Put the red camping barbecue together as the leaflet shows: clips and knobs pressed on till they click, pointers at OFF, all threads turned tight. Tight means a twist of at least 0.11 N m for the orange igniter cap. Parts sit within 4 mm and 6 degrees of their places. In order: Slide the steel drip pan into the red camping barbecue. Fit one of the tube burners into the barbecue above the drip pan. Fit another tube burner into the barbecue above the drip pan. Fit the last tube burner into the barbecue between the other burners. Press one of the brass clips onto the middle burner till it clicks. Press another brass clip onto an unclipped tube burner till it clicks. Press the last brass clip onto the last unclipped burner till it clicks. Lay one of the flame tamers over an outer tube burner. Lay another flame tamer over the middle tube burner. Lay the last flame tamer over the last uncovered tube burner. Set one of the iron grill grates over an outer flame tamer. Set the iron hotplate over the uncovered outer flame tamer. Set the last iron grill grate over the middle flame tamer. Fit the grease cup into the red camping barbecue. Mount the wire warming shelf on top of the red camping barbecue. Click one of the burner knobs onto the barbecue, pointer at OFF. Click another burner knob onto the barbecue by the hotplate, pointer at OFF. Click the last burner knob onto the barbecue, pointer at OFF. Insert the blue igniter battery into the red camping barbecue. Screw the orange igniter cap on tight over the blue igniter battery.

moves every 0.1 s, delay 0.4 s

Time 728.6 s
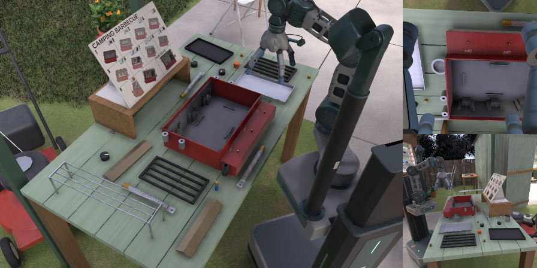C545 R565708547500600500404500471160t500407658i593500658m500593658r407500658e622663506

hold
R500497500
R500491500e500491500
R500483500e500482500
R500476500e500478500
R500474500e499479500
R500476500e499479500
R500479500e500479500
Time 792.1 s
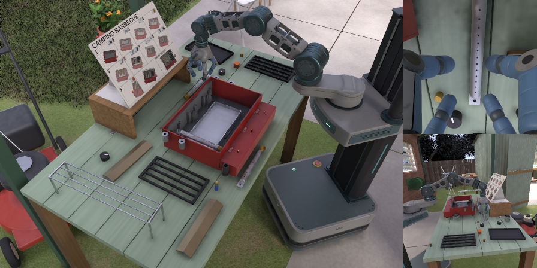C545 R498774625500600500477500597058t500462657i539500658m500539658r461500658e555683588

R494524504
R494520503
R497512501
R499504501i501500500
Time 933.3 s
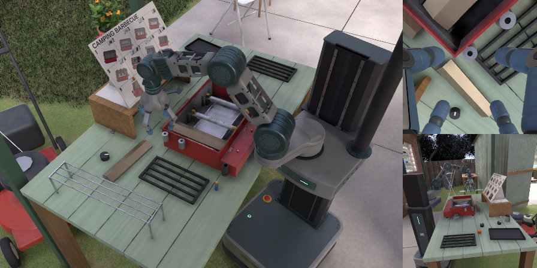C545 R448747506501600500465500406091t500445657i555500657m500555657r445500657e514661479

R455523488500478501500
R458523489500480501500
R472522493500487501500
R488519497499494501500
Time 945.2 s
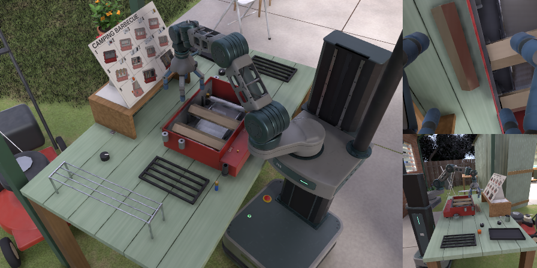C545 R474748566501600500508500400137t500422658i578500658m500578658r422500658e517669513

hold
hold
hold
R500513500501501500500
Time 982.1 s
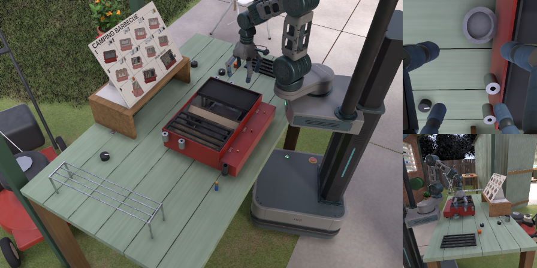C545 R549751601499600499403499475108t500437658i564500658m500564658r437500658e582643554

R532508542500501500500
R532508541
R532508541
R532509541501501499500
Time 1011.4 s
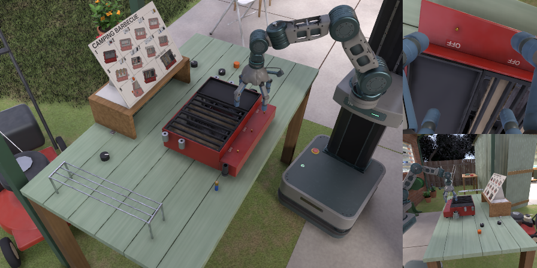C545 R552745542500600500416500446138t500422657i579500658m500578658r421500658e621658536

hold
hold
B503500500
B509500499
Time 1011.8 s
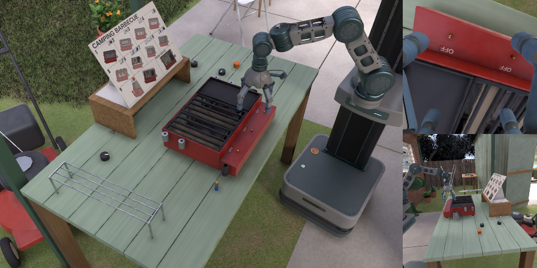C545 R553745541500600500416500445138t500422657i579500658m500578658r421500658e621658536

B516500497
B522500496
B528500496
B534500495
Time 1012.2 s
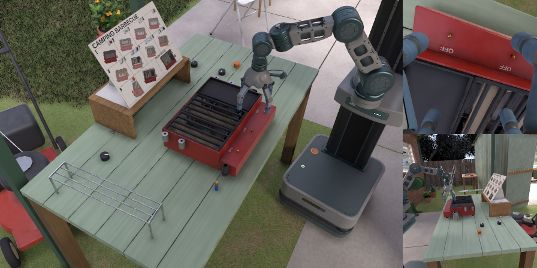C545 R552745540500600500416500446138t500422657i579500658m500578658r421500658e620658535

B540500493
B545500492
B550500492
B554500491
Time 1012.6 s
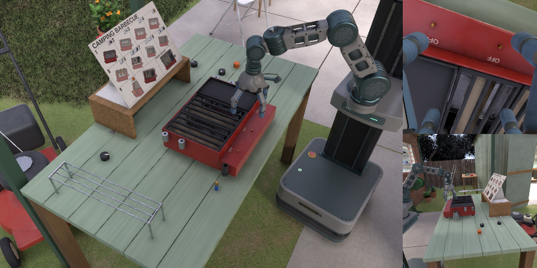C545 R544745533500600500415500447138t500422657i579500658m500578658r421500658e612658526

B558499490
B561499489
B565499490
B567499490
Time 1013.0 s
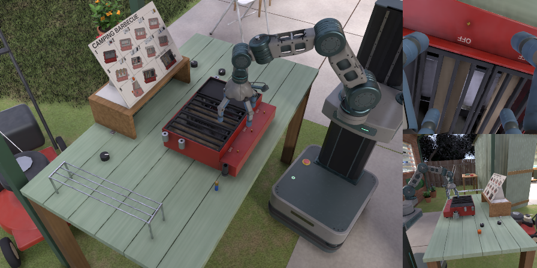C545 R529745519500600500414500449138t500422657i579500658m500578658r421500658e597658511

B569499489
B570499489
B571499489
B571499489
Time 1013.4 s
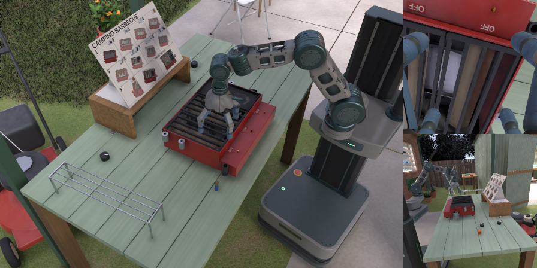C545 R508745503500600500412500452138t500422657i579500658m500578658r421500658e576658492

B571499489
B570499489
B568499489
B566500490
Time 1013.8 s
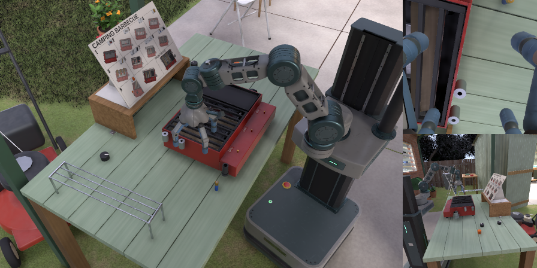C545 R485745485500600500411500455138t500422657i579500658m500578658r421500658e553658472

B564500491
B560500490
B556499489
B552499490
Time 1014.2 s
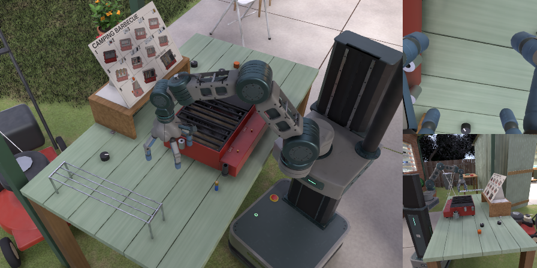C545 R463745468500600500409500458138t500422657i579500658m500578658r421500658e530658453

B547500493
B542500495
B537500494
B532500493
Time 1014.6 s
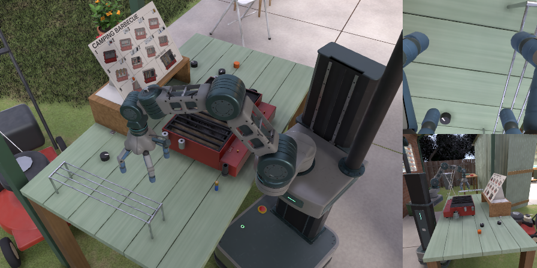C545 R441745454500600500408500461138t500422657i579500658m500578658r421500658e510658438

B525500495
B519500496
B513500498
hold
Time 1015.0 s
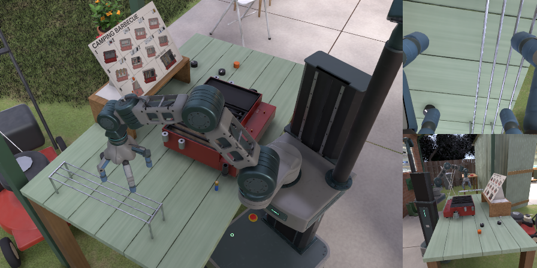C545 R430745447500600500407500463138t500422657i579500658m500578658r421500658e497658428

hold
hold
hold
hold
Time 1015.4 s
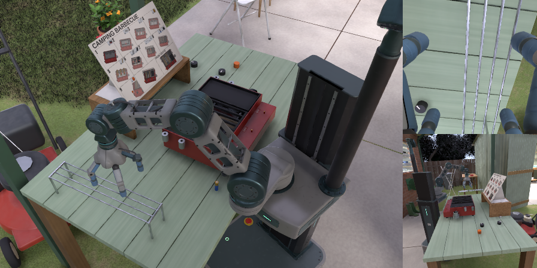C545 R425745444500600500407500463138t500422657i579500658m500578658r421500658e492658425

hold
R499500500
R490501500500501500500
R480501500500503500500
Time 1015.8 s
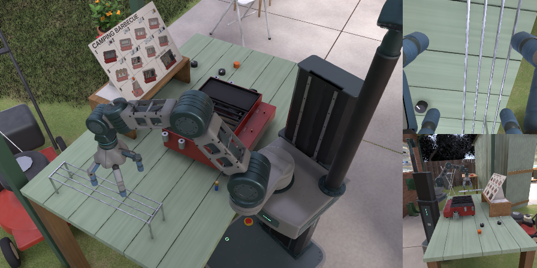C545 R426745444500600500407500463138t500422657i579500658m500578658r421500658e492658425

R472502501500504500500
R469502501500504500500
R474502500500503500500
R481502500499502501500
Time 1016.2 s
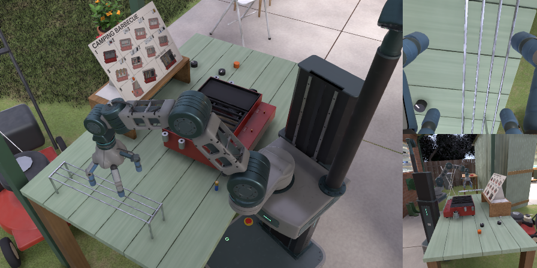C545 R420745444500600500406500466138t500422657i579500658m500578658r421500658e488660426

R490501500
hold
R500500500500500500500
hold
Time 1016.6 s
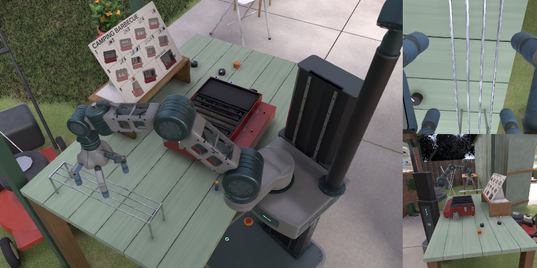C545 R411746444501600500405501469138t500422657i579500658m500578658r421500658e479665429

hold
R500511499
R500524497
R500533496500499500500
R500534497
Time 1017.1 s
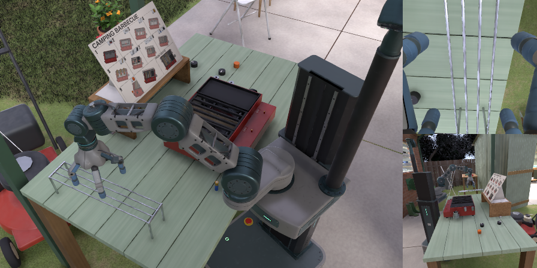C545 R410746444500600500405500470138t500422657i579500658m500578658r421500658e479666429

R500529499
R500523500
R500513500
R500504500
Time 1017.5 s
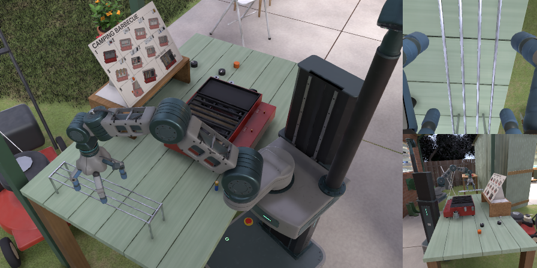C545 R410757443500600500405500469138t500422657i579500658m500578658r421500658e476669429

hold
Rt500506500i495500500m500495500r504500500
hold
Rt500506500r504500500
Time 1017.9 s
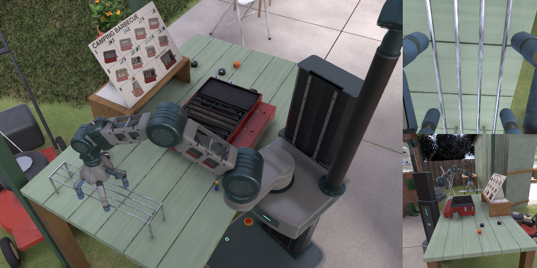C545 R410765443500600500405500469138t500422657i579500658m500578658r421500658e475672429

Rt500506500i495500500m500495500r504500500
Rt500501500i495500500m500495500r504500500
Ri495500500m500495500r504500500
Ri499500500m500500501r504500500
Rt500502500i499500500m500498500r501500500
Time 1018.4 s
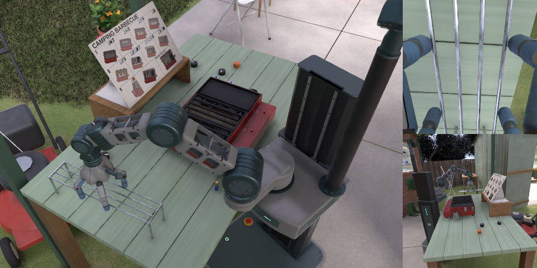C545 R410765443500600500405500469126t500428657i573500658m500573657r426500658e475672429

Rt500509501i489500501m500489501r510500501
Rt500516501i479500501m500478500r520500501
Rt500519500i472500499m500472499r527500499
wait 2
Rr524500499
hold
R500498500
R501488500
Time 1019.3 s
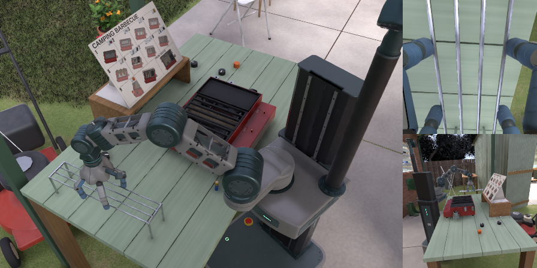C545 R410765443500600500405500469119t500431657i569500658m500569658r431500658e475672429

R504477502500502500500
R517468509500507500500
R531466516500512500500
R538466522500514500500
R539469524500514500500e534480500
R539472527500515499500
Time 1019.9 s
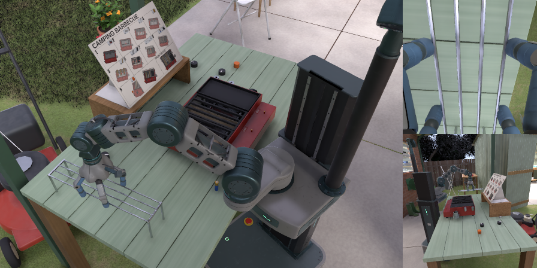C545 R413758444500600500404500473119t500431657i569500658m500569658r431500658e479667429

R539474528500516499500
R539476531500517499500
R539478533501517499500
R538480534501518499500
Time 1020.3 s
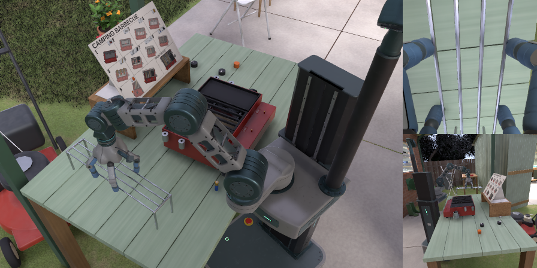C545 R429745455499600500400499494119t500431657i569500658m500569658r431500658e493658430

R537481535500518500500
R537483537500518500500
R537485538500518499500
R535487538500518499500
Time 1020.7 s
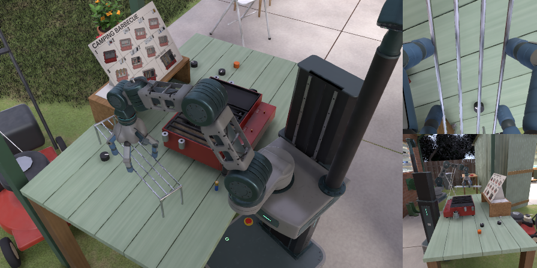C545 R443737467500600500401500516119t500431657i569500658m500569658r431500658e504651432

R533488539500519500500
R533489540500519500500
R533491541500518500500
R531493543500518499500
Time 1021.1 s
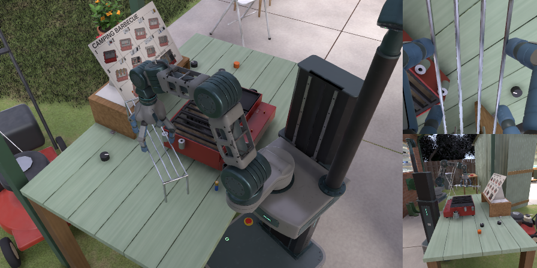C545 R458730483500600500409500542119t500431657i569500658m500569658r431500658e510649435

R531494544500518499500
R529495545501518500500
R529497546501518500500
R527498547500517500500
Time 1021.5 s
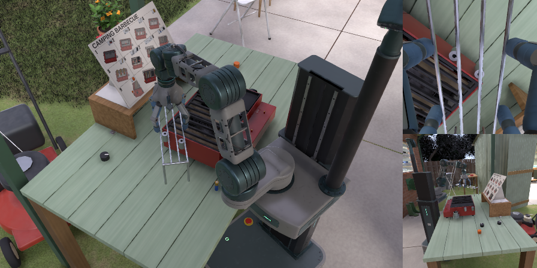C545 R473726503500600500426500567119t500431657i569500658m500569658r431500658e511648443

R526500548500516500500e499511537
R524501548501516500500
R522502548501516500500
R518503548501515500500m501474499
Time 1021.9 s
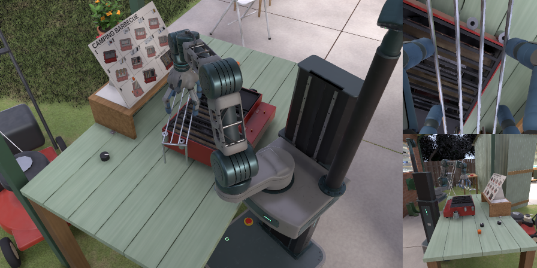C545 R484725520500600500444500583119t500431657i569500658m500569658r431500658e510650456

R515505543500513500500m501474499
R509509526501508500500m501474499
R503512510501503500500m501474499r524501499
R499508500m501474499r524501499
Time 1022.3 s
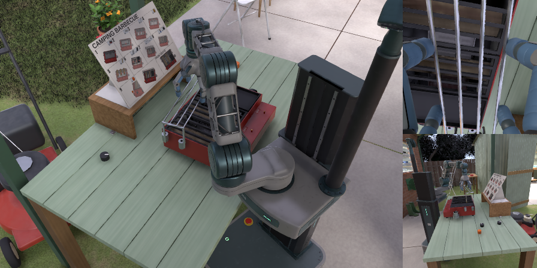C545 R493726541500600500465500594119t500431657i569500658m500569658r431500658e509655473

R500502499i474501499m502474499r524501499
Ri474501499m502474499r524501499
R500498499i474501499m502474499r524501499
Ri474501499m502474499r524501499
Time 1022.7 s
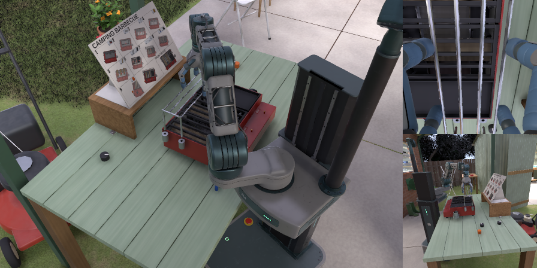C545 R496731551500600500475500597119t500431657i569500658m500569658r431500658e509658480

Ri474501499m502474499r524501499
R500501499i474501499m502474499r524501499
R498505498i474501499m502474499r524501499
R498507498i474501499m502474499r524501499
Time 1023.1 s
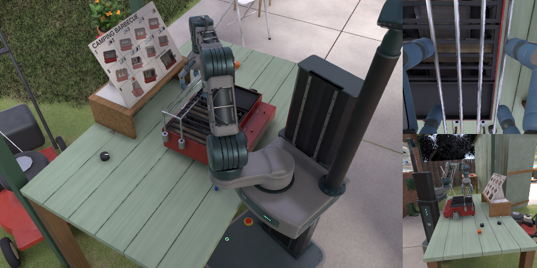C545 R496731551500600500475500597119t500431657i569500658m500569658r431500658e509658480

R499507499i474501499m502474499r524501499
R500506500i474501499m502474499r524501499
R500505500i474501499m502474499r524501499
R500504499i474501499m502474499r524501499
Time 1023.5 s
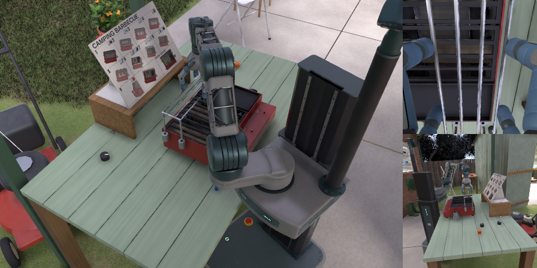C545 R496733550500600500475500597119t500431657i569500658m500569658r431500658e509659480

R500501499i474501499m502474499r524501499
Ri474501499m502474499r524501499
Ri474501499m502474499r524501499
Ri474501499m502474499r524501499
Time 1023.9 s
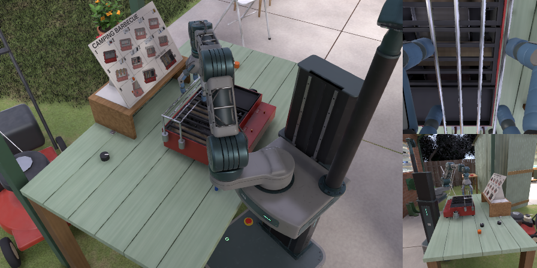C545 R496736550500600500475500597119t500431657i569500658m500569658r431500658e509659480

R500502500i474501499m502474499r524501499
R500509500i474501499m502474499r524501499
R500513500i474501499m502474499r524501499
R500512499i474501499m502474499r524501499
R500509499t500508500i487501500m501487500r512501500
Rt500499500i500500499m500501500r501500500
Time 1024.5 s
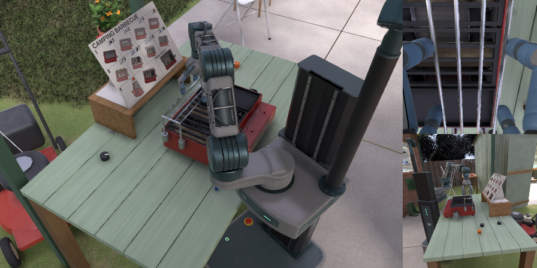C545 R496738550500600500475500597119t500431657i569500658m500569658r431500658e509660481

Rt500498500i502500500m500502500r498500500
Rt500496500i504500500m500504500r496500500
Rt500493500i507500500m500507500r493500500
Rt500492500i508500500m500507500r492500500
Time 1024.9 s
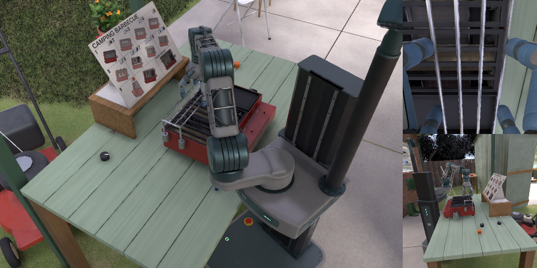C545 R496743550500600500475500597120t500430657i569500658m500569658r430500658e509661481

Rt500495500i505500500m500505500r495500500
Rt500499500i501500500m500501500r499500500
Rt500501500
hold
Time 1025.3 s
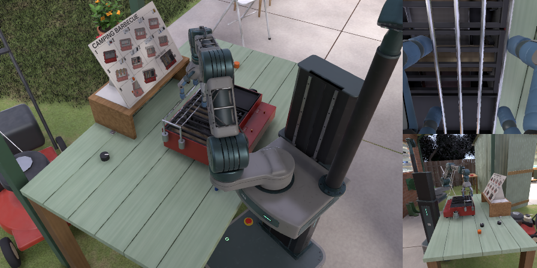C545 R495743550500600500475500597131t500424657i575500658m500575658r425500658e509661481

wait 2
R499489500
R496478498t500506500i494500500m500495500r505500500
R484475489500498500500t500512500i488500500m500489500r511500500
R471478480500495500500t500512500i488500500
R460484473500494500500t500512500i488500500m500489500r511500500
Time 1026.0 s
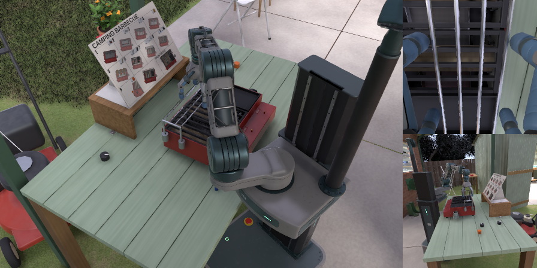C545 R495741550500600500475500597136t500422657i577500658m500577658r422500658e509660481

R456489472499494500500t500512500i488500500m500489500r511500500
R454494473499493500500t500512500i488500500m500489500r511500500
R452498473500492500500t500512500i488500500m500489500r511500500e484504485
R452502474500492500500t500512500i488500500m500489500r511500500
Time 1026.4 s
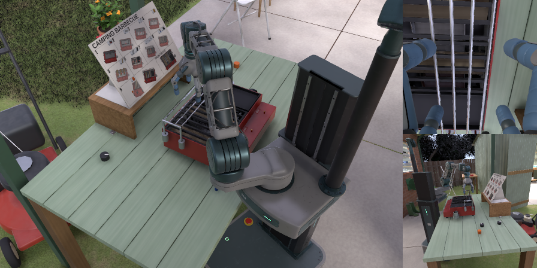C545 R485732543500600500469500595113t500435657i566500658m500567658r433500658e506657474

R452506474500492500500t500512500i488500500m500488500r512500500
R452510477500492501500t500512500i488500500m500488500r512500500
R452512478500492501500t500505500i495500500m500487500r513500500
R453514478500492500500t500504500i494500500m500494500r506500500
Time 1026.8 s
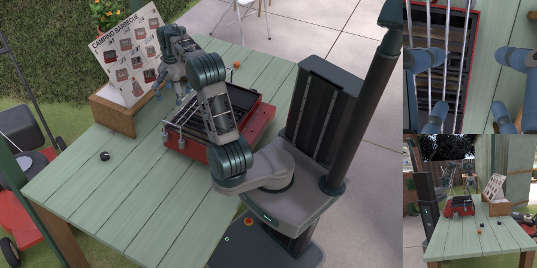C545 R465731531500600500459500591086t500450657i552500658m500555658r445500658e499658468

R453517479500492500500i496500500m500494500r506500500
R453520481500491501500t500505499i492500498m500494498r506500498
R453521482500491501500t500501500i499500500m500498499r502500499
R454523484500492501500i499500500m500499500r501500500
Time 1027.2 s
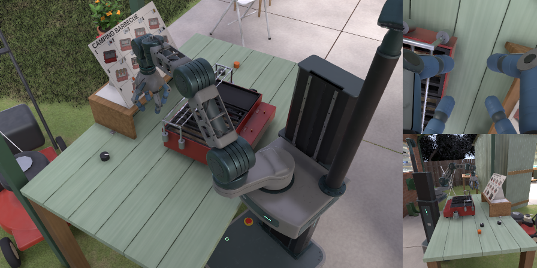C545 R442737519501600500448500585062t500460657i542500658m500541658r459500658e490661465

R454525484500492501500
R455527486500492501500e472529505
R456528487500492501500
R457531489500493501500
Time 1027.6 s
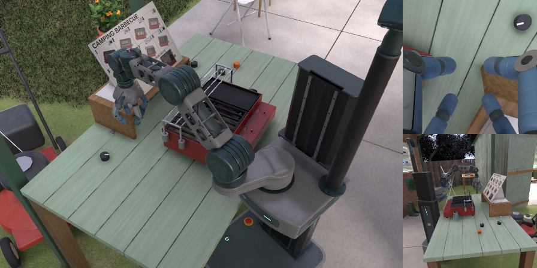C545 R425745512501600500439500579056t500462657i538500657m500538657r462500657e479669466

R460534491500493501500
R468538494500494501500
R476540497500494501500
R487534500
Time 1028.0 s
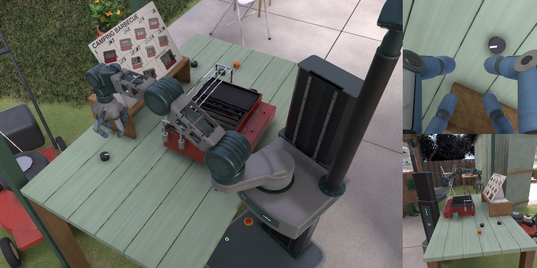C545 R406757506500600500430501571057t500462657i538500657m500538658r462500658e466681468

R496525501
R500512501
hold
hold
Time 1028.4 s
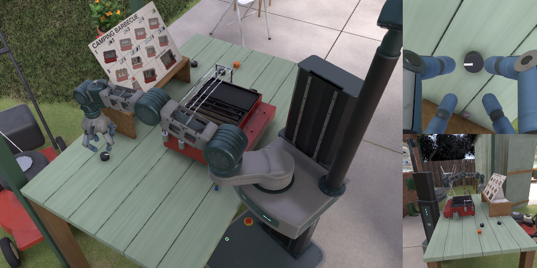C545 R395774503501600500424501566057t500462657i538500657m500538658r462500658e458695472

hold
R499512499500499500500
R498523498500498500500
R498527499
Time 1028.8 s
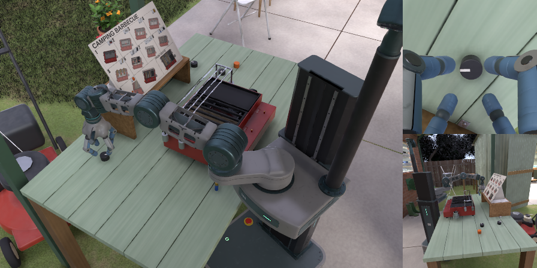C545 R395776504500600500425500566057t500462657i538500657m500538658r462500658e458696472

R500522500
R500513500
R500505500
hold
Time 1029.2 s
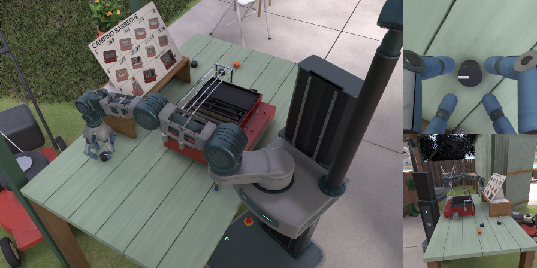C545 R395783503500600500423500564057t500462657i538500657m500538658r462500658e457700473

Rt500505500i495500500m500494500r506500500
hold
Rt500505500i495500500r506500500
Rt500505500i495500500m500494500r506500500
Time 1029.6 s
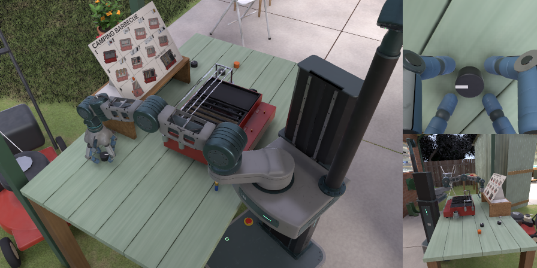C545 R395787503500600500423500564057t500462657i538500657m500538658r462500658e457702473

Rt500505500i495500500m500494500r506500500
Rt500505500i495500500m500494500r506500500
Rt500505500i495500500m500494500r506500500
Rt500505500i495500500m500494500r506500500
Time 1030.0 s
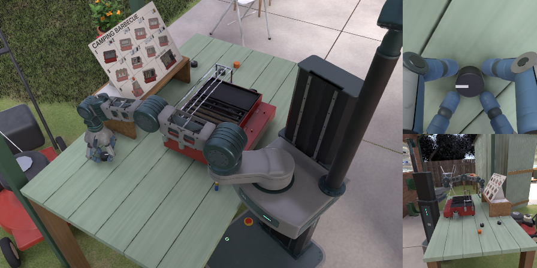C545 R395787503500600500423500564046t500468657i533500657m500532658r468500658e457702473

Rt500501500i495500500m500499500r501500500
Rt500507497i490500496m500489495r511500495
Rt500519490i471500484m500470483r530500483
Rt500529482i458500470m500456469r544500469
